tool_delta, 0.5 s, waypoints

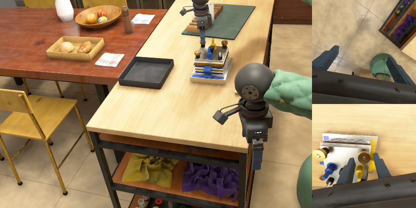R 125 771 1500, 0 100 0, 5 0 100, 42. L 165 666 648, 0 100 0, 0 0 100, 110. Base. Camera 927, -8 60 80, 99 13 0

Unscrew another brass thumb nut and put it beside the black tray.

R499500512 L500500500 B500501500
